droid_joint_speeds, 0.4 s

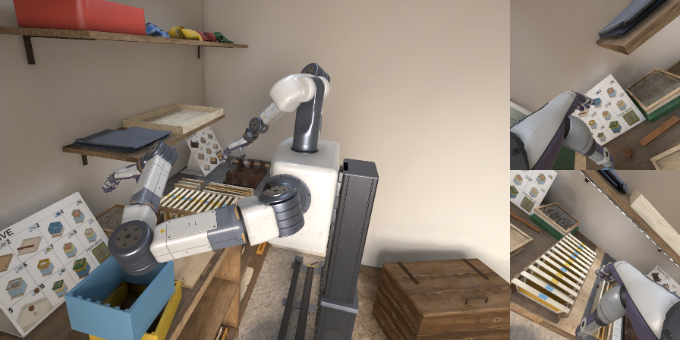R joints 1 140 -38 122 -27 7 154, 412 -472 317, 0 0 -100, 100 0 0, 96, tips 15 -12 123, 21 106 124, 4 106 125, -13 107 122, -28 104 102. L joints 73 26 -62 108 31 -94 63, 615 62 362, 26 0 -97, -97 0 -26, 96, tips 15 12 123, 21 -106 124, 4 -106 125, -13 -107 122, -28 -104 102. Torso joints 783. Base. Camera -25 869 835, 23 -90 -36, -96 -26 5

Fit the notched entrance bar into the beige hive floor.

[0.00, 0.01, 0.00, 0.01, 0.00, 0.00, 0.00, 0.00, 0.000, 0.000, 0.000, 0.000, 0.000, 0.000, 0.000, 0.000, 0.000, 0.000, 0.000, 0.000, 0.000, 0.000, 0.000, 0.00, 0.01, 0.00, 0.00, 0.00, 0.00, 0.00, 0.00, 0.000, 0.000, 0.000, 0.000, 0.000, 0.000, 0.000, 0.000, 0.000, 0.000, 0.000, 0.000, 0.000, 0.000, 0.000, 0.000, 0.000, -0.141, 0.000]
